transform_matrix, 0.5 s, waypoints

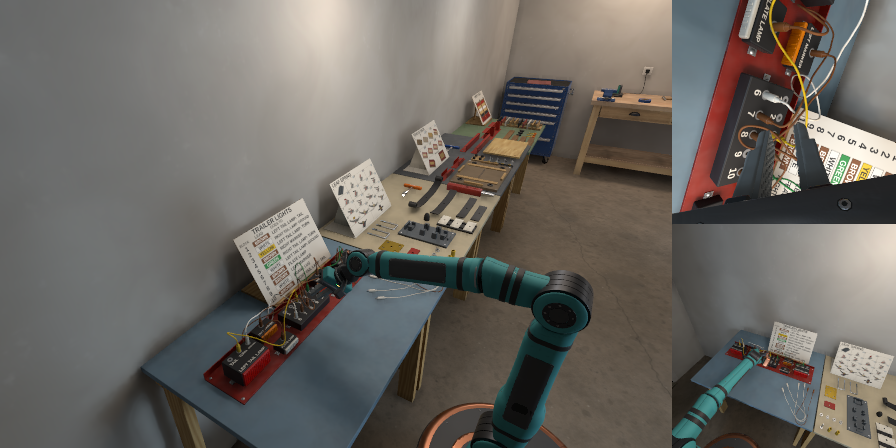R 624 -335 984, 68 -20 -70, 73 14 67, 20. Base. Camera 584 721 1859, -2 -87 -49, -100 4 -1
matrix: 0.040 0.732 0.680 0.624 0.970 0.136 -0.203 -0.335 -0.241 0.668 -0.704 0.984; gripper: 0.020
base: 0.000 0.000 0.000

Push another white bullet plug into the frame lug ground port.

matrix: 0.566 0.498 0.657 0.525 0.783 -0.573 -0.240 -0.424 0.257 0.650 -0.715 0.982; gripper: 0.023
